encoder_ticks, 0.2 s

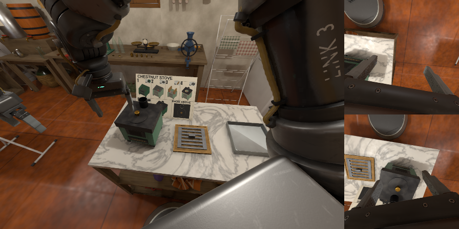R joints 147 -11 -131 94 -29 52 -149, 462 38 363, 0 0 -100, 12 99 0, 93. L joints 133 32 -134 92 -72 35 105, 551 342 321, 0 0 -100, 58 81 0, 110. Torso joints 778. Base. Head -23 46. Camera 124 -30 635, 64 -27 -72, -38 -92 0
3718,1917,556,3112,1713,2641,348,93,3562,2415,527,3091,1230,2444,3247,110,778,0,0,2048,1792,2570

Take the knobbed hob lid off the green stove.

3671,1934,577,3096,1634,2615,469,60,3561,2414,527,3091,1230,2443,3247,110,779,0,0,2048,1793,2570
